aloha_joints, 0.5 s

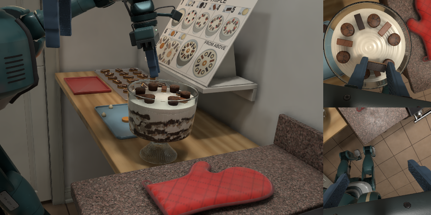R joints 159 61 -110 111 -43 116 -125, 280 -281 395, 0 1 -100, 0 -100 -1, 110. L joints 119 14 -97 88 -75 84 -118, 476 -6 267, 25 -5 -97, -19 -98 0, 34. Torso joints 400. Camera 391 -877 487, 12 93 -35, 99 -10 7
[2.080, 0.247, -1.696, 1.541, -1.306, 1.471, -2.059, 0.31, 2.772, 1.060, -1.924, 1.932, -0.757, 2.017, -2.181, 1.00, 0.400]

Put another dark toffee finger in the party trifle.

[1.994, 0.103, -1.748, 1.411, -1.371, 1.399, -2.029, 0.29, 2.771, 1.060, -1.924, 1.932, -0.756, 2.016, -2.181, 1.00, 0.400]
